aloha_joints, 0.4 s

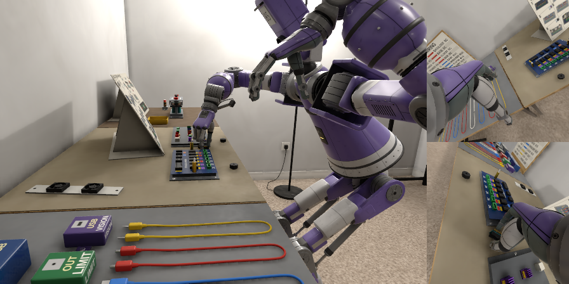R joints 133 53 -105 123 -103 44 -162, 472 -75 18, 0 0 -100, 55 84 0, 20, tips 15 23 124, 15 71 125, 7 43 71, -10 40 64. L joints 147 97 -61 127 100 -100 31, 348 367 259, 0 0 -100, -100 0 0, 96, tips 15 12 123, 21 -106 124, 4 -106 125, -13 -107 122. Torso joints 280. Base. Camera 565 965 317, -11 -96 -26, -99 12 1
[2.572, 1.696, -1.059, 2.221, 1.750, -1.749, 0.550, 1.00, 0.015, 0.012, 0.123, 0.021, -0.106, 0.124, 0.004, -0.106, 0.125, -0.013, -0.107, 0.122, 2.314, 0.928, -1.839, 2.145, -1.791, 0.762, -2.830, 0.21, 0.015, 0.023, 0.124, 0.015, 0.071, 0.125, 0.007, 0.043, 0.071, -0.010, 0.040, 0.064, 0.280, 0.000, 0.000, 0.000]

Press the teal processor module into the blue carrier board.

[2.572, 1.696, -1.059, 2.221, 1.750, -1.749, 0.549, 1.00, 0.015, 0.012, 0.123, 0.021, -0.106, 0.124, 0.004, -0.106, 0.125, -0.013, -0.107, 0.122, 2.325, 0.930, -1.831, 2.148, -1.774, 0.772, -2.834, 0.20, 0.015, 0.022, 0.124, 0.015, 0.071, 0.125, 0.007, 0.044, 0.074, -0.010, 0.040, 0.065, 0.280, 0.000, 0.000, 0.000]
